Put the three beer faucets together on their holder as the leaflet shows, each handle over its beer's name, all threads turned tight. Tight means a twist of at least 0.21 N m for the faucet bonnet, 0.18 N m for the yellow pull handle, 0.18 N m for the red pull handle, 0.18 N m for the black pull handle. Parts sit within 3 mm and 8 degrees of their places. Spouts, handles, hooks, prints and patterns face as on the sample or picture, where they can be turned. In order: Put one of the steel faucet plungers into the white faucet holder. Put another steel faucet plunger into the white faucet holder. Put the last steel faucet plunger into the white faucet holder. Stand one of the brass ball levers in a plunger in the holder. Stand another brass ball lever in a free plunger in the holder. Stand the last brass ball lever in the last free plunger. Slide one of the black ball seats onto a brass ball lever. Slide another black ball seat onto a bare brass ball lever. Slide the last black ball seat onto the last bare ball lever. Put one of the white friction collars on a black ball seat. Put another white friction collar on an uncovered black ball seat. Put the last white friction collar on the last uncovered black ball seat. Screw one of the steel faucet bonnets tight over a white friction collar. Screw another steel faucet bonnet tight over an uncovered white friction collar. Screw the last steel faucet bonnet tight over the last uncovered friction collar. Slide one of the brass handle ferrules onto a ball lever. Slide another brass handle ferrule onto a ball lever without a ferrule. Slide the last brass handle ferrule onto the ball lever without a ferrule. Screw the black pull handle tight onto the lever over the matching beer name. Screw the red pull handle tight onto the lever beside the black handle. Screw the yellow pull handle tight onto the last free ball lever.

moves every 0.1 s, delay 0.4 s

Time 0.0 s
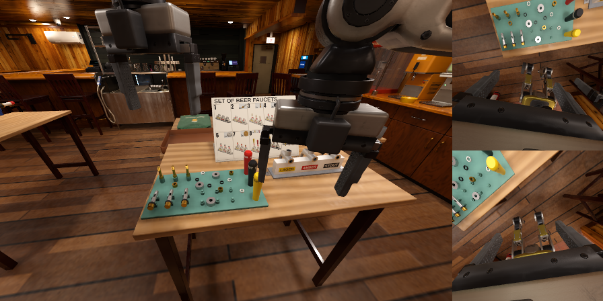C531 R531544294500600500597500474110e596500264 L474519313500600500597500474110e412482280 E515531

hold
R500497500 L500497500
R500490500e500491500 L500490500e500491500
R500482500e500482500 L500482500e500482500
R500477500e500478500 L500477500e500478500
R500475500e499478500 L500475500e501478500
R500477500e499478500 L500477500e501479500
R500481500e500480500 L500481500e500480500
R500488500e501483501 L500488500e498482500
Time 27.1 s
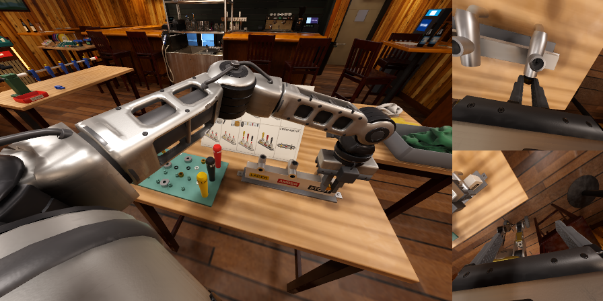C542 R606540256500600500582500443110e619512191 L576596312507600498596493472017e502526319 E534542

L500498499
L499491500
L497483501
L486475502e485481508
L474472503e474478514
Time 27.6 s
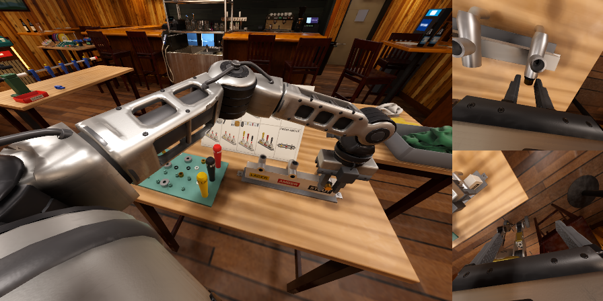C542 R606540256500600500582500443110e619512191 L576596312506600499596494472029e502526319 E534542

L461479505499500501500e464481518
L453488507e456486520
L449493507e454489518
L448495507
L448496507499500501500
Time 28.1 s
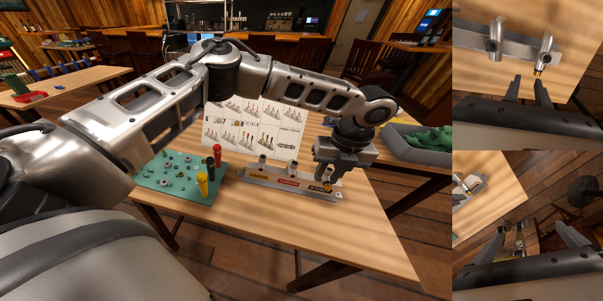C542 R606540256500600500582500443110e619512191 L568585313506600499596494472029e496519323 E534542

L448496507499500502500
L448495507
L448495507e450497500
L448495508
L448495507499501502500
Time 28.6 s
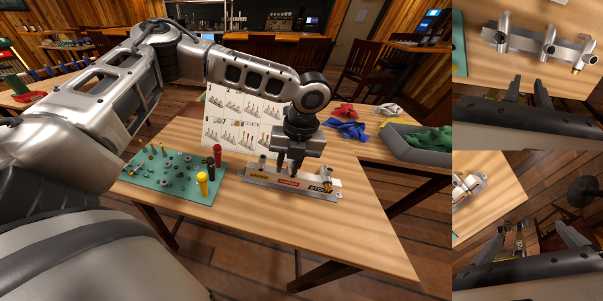C542 R606540256500600500582500443110e619512191 L540581317506600498596494472029e470513332 E534542

L448496507
L449496508
L449497508
L448498507500500502500
L448500507
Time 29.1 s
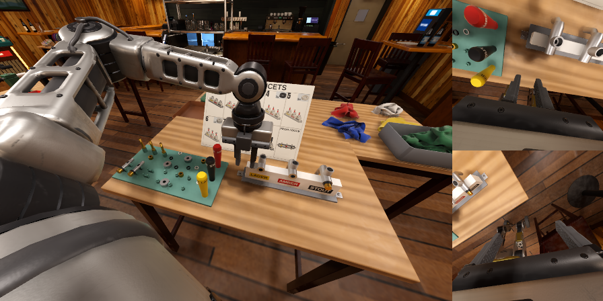C542 R606540256500600500582500443110e619512191 L511578320504600497596496471029e441513331 E534542

L448502507
L448504508
L449507508499500502500
L449510508
L449512507e473525459
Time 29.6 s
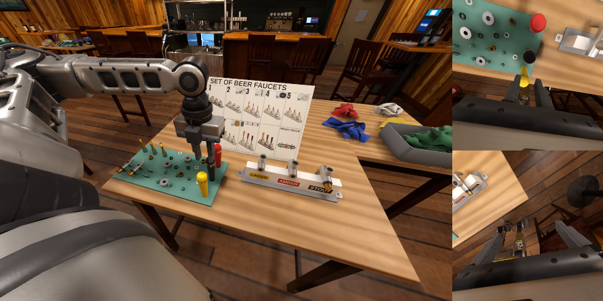C542 R606540256500600500582500443110e619512191 L483577324503600497596497471029e412522320 E534542

L450514507e479525460
L451516507500500502500e483522462
L451519507e487519463
L452520507e490515465
L452520507500501501500e493511469
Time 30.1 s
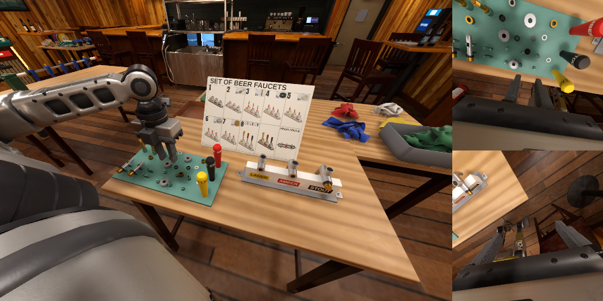C542 R606540256500600500582500443110e619512191 L455581328502600496596497471029e392535299 E534542

L453520507e495508473
L457520506500500501500e497505479
L462519505e498503484
L474515503500500501500e499502491
L486510502e500501497
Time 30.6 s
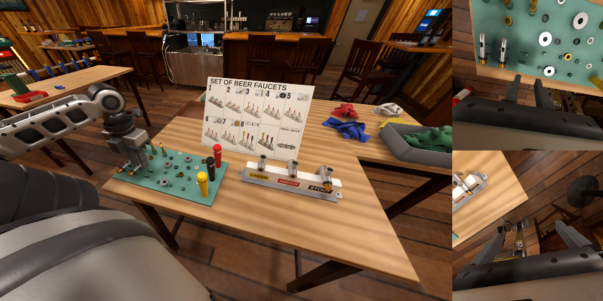C542 R606540256500600500582500443110e619512191 L428592332500600496595499470029e385545279 E534542

L495506501
L499504501
hold
hold
L501500500
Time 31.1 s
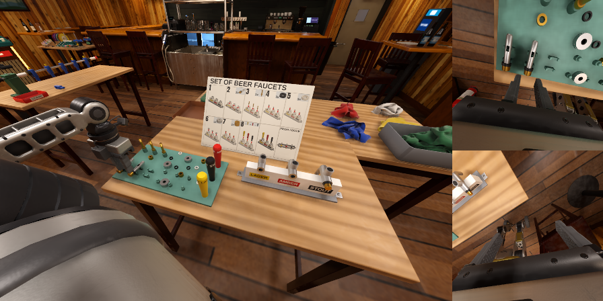C542 R606540256500600500582500443110e619512191 L414601334499600496595499470029e384547271 E534542

hold
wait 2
L500506500
L500512499
L500514499
L500513499
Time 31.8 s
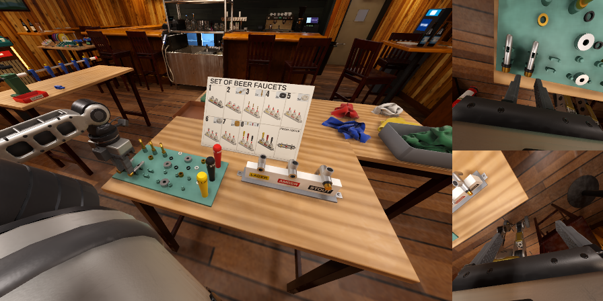C542 R606540256500600500582500443110e619512191 L414601334499600496596500470029e384547271 E534542

L500509500
L500506500
hold
hold
hold
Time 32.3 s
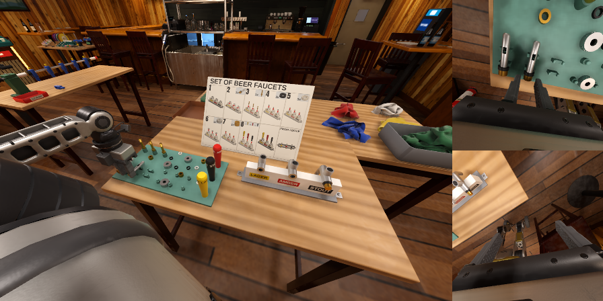C542 R606540256500600500582500443110e619512191 L414607334499600496595500470029e384547271 E534542

L500500500500500500471
hold
hold
hold
L500496500
